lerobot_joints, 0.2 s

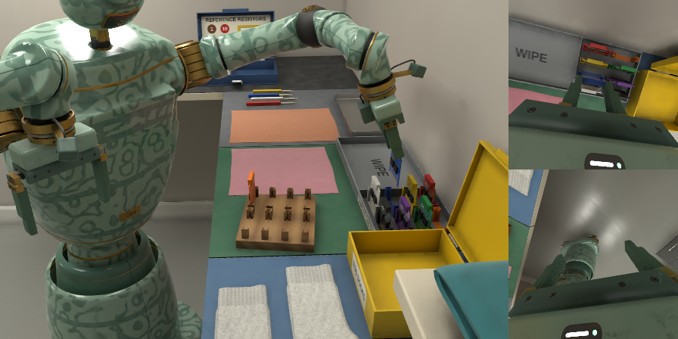R joints 143 62 -100 126 -105 121 -156, 417 -257 185, 0 0 -100, -2 -100 0, 110. L joints 131 44 -107 86 122 -109 118, 643 328 150, 23 25 -94, 70 -72 -2, 39. Torso joints 168. Base. Camera 1088 -557 595, -61 65 -46, 74 68 -2
{"right_j1.pos": 143.0, "right_j2.pos": 61.5, "right_j3.pos": -99.8, "right_j4.pos": 125.5, "right_j5.pos": -104.9, "right_j6.pos": 120.8, "right_j7.pos": -156.0, "right_grip.pos": 100, "left_j1.pos": 130.6, "left_j2.pos": 43.8, "left_j3.pos": -106.9, "left_j4.pos": 85.5, "left_j5.pos": 121.8, "left_j6.pos": -108.8, "left_j7.pos": 118.2, "left_grip.pos": 35, "t1.pos": 167.8, "forward.pos": 0.0, "left.pos": 0.0, "turn_left.pos": 0.0}

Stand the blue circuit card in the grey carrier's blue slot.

{"right_j1.pos": 143.0, "right_j2.pos": 61.5, "right_j3.pos": -99.8, "right_j4.pos": 125.5, "right_j5.pos": -104.9, "right_j6.pos": 120.8, "right_j7.pos": -156.0, "right_grip.pos": 100, "left_j1.pos": 127.5, "left_j2.pos": 44.6, "left_j3.pos": -107.0, "left_j4.pos": 87.0, "left_j5.pos": 117.8, "left_j6.pos": -105.6, "left_j7.pos": 118.1, "left_grip.pos": 26, "t1.pos": 167.8, "forward.pos": 0.0, "left.pos": 0.0, "turn_left.pos": 0.0}
